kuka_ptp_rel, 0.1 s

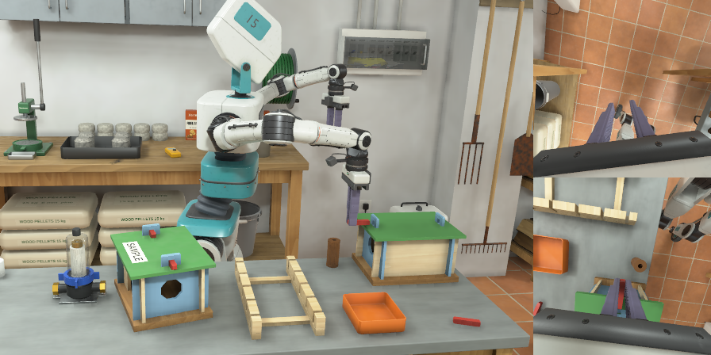R joints 116 55 -121 102 -77 79 29, 460 -301 975, 0 0 -100, -23 97 0, 13. L joints 117 66 -96 101 105 -106 71, 420 361 1108, 0 -1 -100, 57 -82 1, 36. Torso joints 389. Base. Camera 292 -1991 1592, -6 96 -28, 100 7 4

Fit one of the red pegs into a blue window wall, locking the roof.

R: PTP_REL {A1 -0.33, A2 -0.45, A3 0.08, A4 -0.67, A5 0.08, A6 -0.15, A7 -0.23}
R: GRIP(0.0)
